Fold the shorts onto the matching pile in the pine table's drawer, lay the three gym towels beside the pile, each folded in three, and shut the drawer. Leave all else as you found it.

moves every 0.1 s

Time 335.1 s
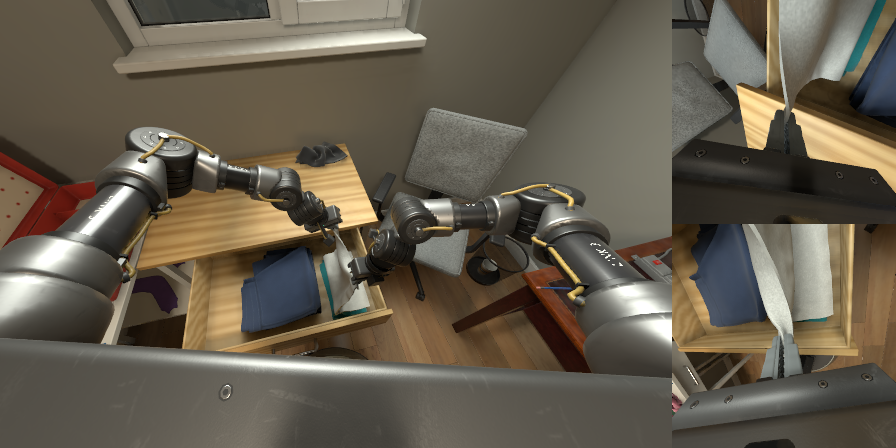C554 R515663314467594500591532525004e597582317 L500661363536587534410542491003e421566333 E503554

R510519502 L512517502
R507515501 L508513502
R503508501 L504507501
R501503500
L500500500
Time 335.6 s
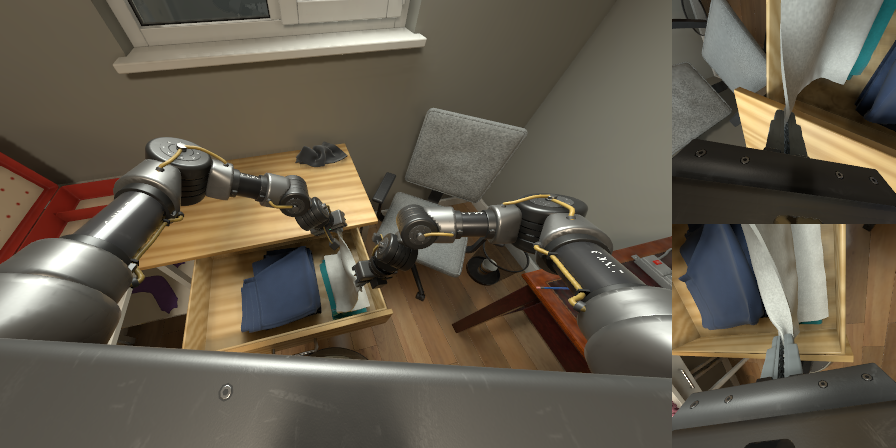C554 R517668315467594500591532525004e600587314 L503666364536586535409542491003e425571333 E503554

hold
hold
hold
hold
hold
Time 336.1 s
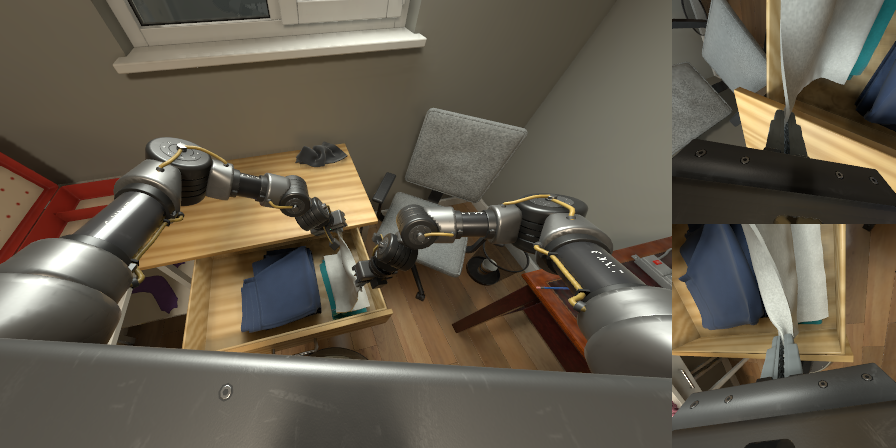C554 R517668315467594500591532525004e600587314 L503666364536586535410542491003e425571333 E503554

hold
hold
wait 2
R502503501499501499500 L503502501501500500500
R505507501500501497500 L506505502
R509512501500501495500e495500502 L510509502
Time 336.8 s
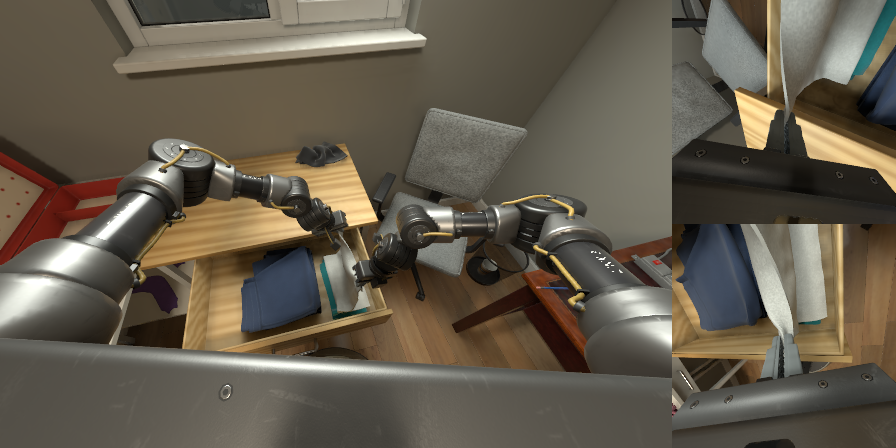C554 R518669315468595500592531524004e600587314 L504667365536586536410542491003e427572333 E503554

R511515502501500494500e493501502 L513512503501500500500
R512517503501500493500e493502502 L514514503
R511517503501501493500 L514513503501500500500
R511517502501501493500 L514513503501500500500
R510517502501501493500 L514513502502500501500
